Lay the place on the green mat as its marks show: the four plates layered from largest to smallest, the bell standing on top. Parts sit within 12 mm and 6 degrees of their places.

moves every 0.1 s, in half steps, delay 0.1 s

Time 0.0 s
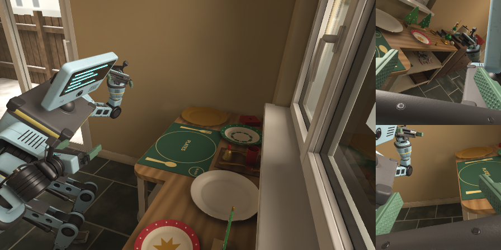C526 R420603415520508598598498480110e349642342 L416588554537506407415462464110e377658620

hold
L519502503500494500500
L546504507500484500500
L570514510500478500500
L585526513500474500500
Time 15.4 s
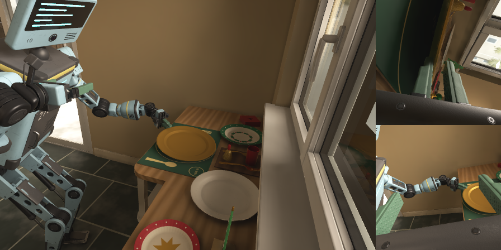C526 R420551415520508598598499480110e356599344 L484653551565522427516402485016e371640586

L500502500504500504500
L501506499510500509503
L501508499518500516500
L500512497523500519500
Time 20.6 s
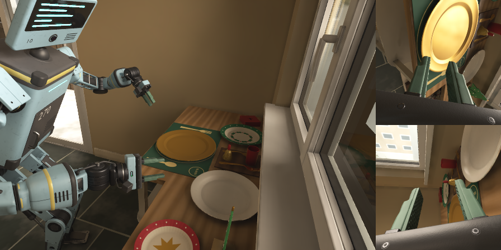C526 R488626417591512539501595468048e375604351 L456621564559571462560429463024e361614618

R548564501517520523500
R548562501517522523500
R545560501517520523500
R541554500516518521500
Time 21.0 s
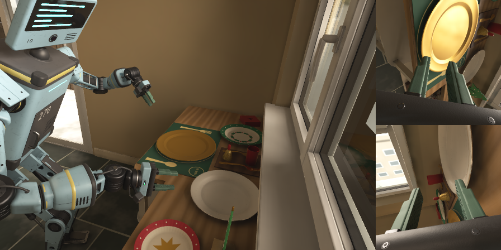C526 R500642417593526525477596484048e387610361 L456621564559571462560429463024e361614618

R533542500512514516500
R520528502509510511500
R510512501
hold
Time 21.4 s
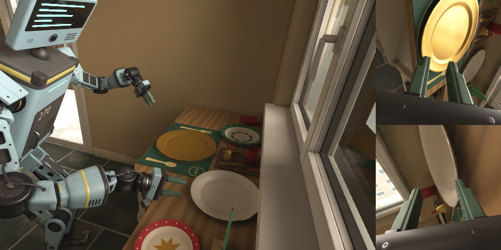C526 R505648417592533520468595493048e391612365 L456621564559571461560429463024e361614618

hold
hold
R511516502
R521532506
R527540509499500501500
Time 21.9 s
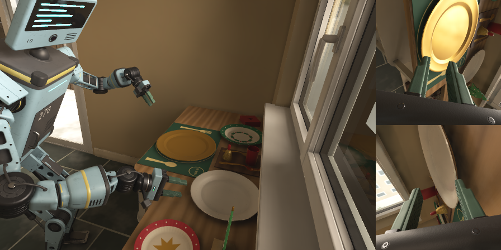C526 R507651418592533520468595493048e393615368 L456621564559571461560429463024e361614618

R533536509
R533526509
R530516509
R529506507
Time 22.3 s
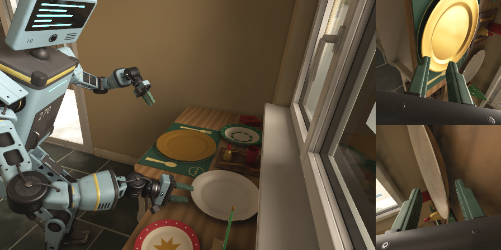C526 R513657419592533520468594492048e397617374 L456621564559571461560429463024e361614618

R527502506
R527500503
R527502506
R527502506
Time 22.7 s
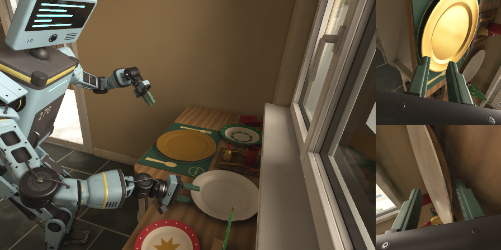C526 R519658421592533520468594492048e401617379 L456621564559571461560429463024e361614618

R527500506
R526500505
R523498505
R516498504500500500497
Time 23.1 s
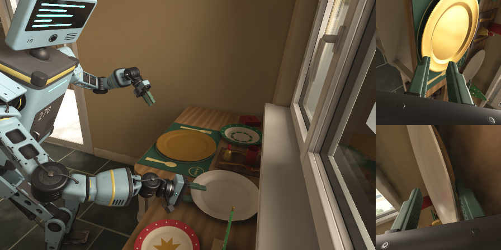C526 R525659422592533520468594492048e406616385 L456621564559571461560429463024e361614618

hold
hold
L500500500
hold
hold
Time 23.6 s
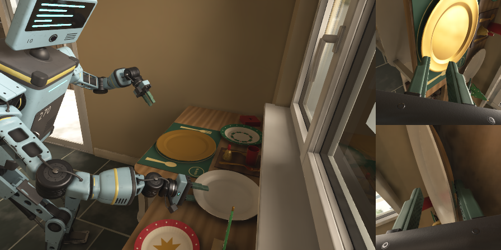C526 R527659422592534520467594492046e408616387 L456621564559571461560429463024e361614618

R499498501501500499460
R500498500500500497460
R500500500499500499468
R500498500500500500500
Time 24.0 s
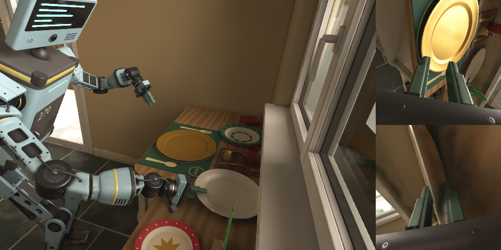C526 R527660422592534519467594492010e407616387 L456621564559571461560429463024e361614618

hold
hold
hold
hold
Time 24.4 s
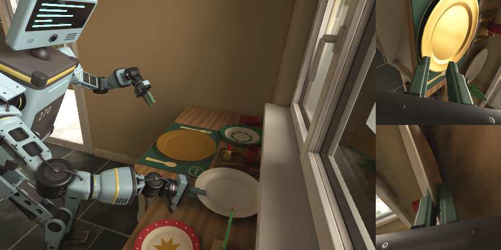C526 R527660422592535519466594492007e408615386 L457621564559571461560429463024e361614618

hold
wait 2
R500492503
R499488504
hold
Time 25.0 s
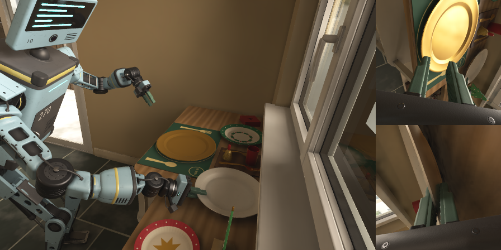C526 R527659422592535519466593492007e408614386 L457621564559571461560429463024e361614618

hold
hold
R490472505500498500500
R478452509499498504500
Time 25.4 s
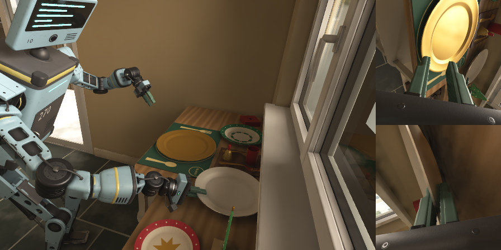C526 R527659422592535519466594492007e408614386 L457621564559571461560429463024e361614618

R450446519
R422458531501498496500e460500446
R417464546501496496500e461502456
R427466561503492494500e474506476
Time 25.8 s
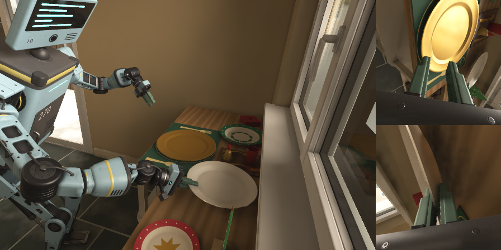C526 R515651426589541519461591490007e405607375 L457621564559571461560429463024e361614618

R441480585503484494500e490514496
R460486596503482494500e506514517
R472492607503480494500e517516532
R477492607503480494500
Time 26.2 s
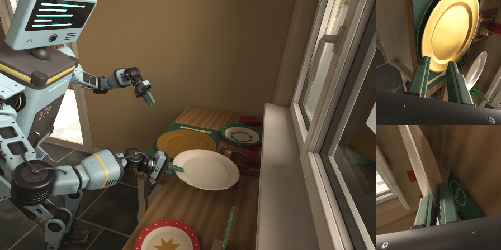C526 R502646446587541529462591486007e404608375 L457621564559571461560429463024e361614618

R479494608503478494500
R479494606501478493500
R477494604503480494500
R477496607503480494500
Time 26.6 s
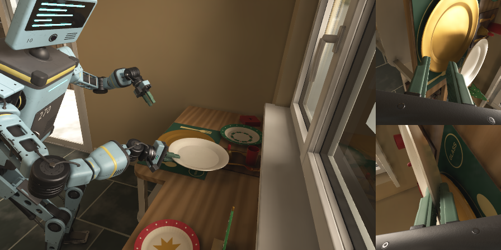C526 R498646466582541541464591481007e409609382 L457621564559571461560429463024e361614618

R480494604503478494500
R479496603503478497500
R479496600504480496500e525498556
R478496597504482496500e521502557
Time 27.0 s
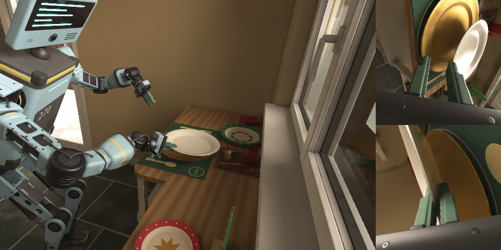C526 R493647490573542554467591474007e415609394 L457621564559571461560429463024e361614618

R483500574504488496500
R488500551504494496500
R494498524504498496500
hold
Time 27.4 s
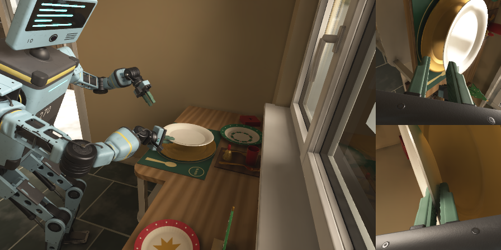C526 R489648507568542561470591471007e419609405 L457621564559571461560429463024e361614618

hold
R500494500505500494500
hold
hold
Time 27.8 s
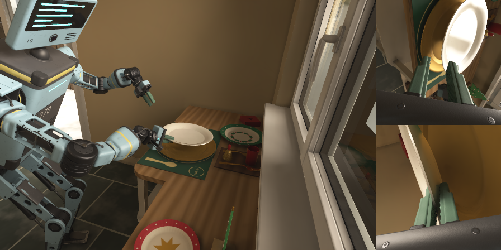C526 R489648508568541561470591472007e419609406 L457621564559571461560429463024e361614618

R500494500505500494500
hold
R501506499
R504524498503500500500
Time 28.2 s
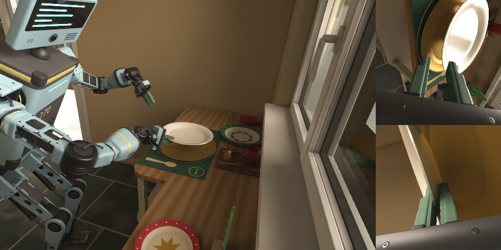C526 R489648508568540561471592472007e418610406 L457621564559571461560429463024e361614618

R504534498
R504530498503500497500
R501520499
R499506501
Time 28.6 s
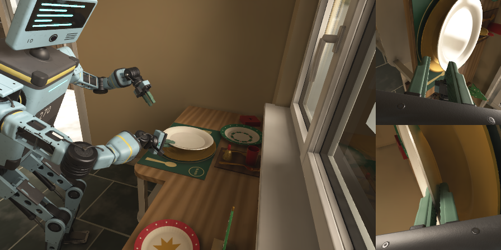C526 R490655507567542561469591472007e417613408 L457621564559571461560429463024e361614618

hold
R500494500
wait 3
R500496500
hold
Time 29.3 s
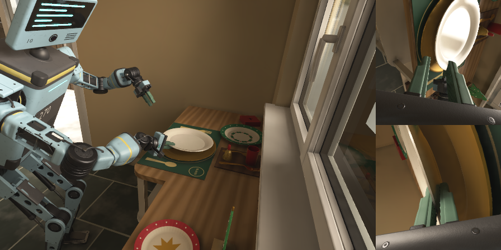C526 R490656507567542561469591472007e417614408 L457621564559571461560429463024e361614618

R500496500
hold
hold
R499496501500500500512
hold
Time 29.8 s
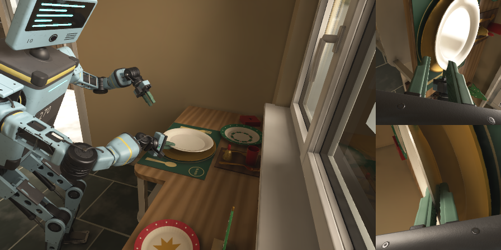C526 R490657507567542561469591471007e417614408 L457621564559571461560429463024e361614618

R500498500
hold
R501498499499500501500
R501498501493500507500
